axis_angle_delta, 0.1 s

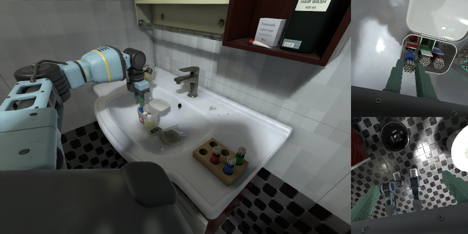R 408 -142 958, 0 0 -100, 0 -100 0, 110. L 375 713 826, -1 4 -100, 24 -97 -4, 22. Base. Head 59 36. Camera 192 75 1211, 41 69 -59, 86 -51 0

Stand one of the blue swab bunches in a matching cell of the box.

right position: 0.0 0.0 0.0
left position: 0.0 0.1 -1.8; rotation: -0.22 -0.97 -0.10 0.1; gripper: 2.0
base: 0.0 0.0 0.0
head: -0.1 0.0
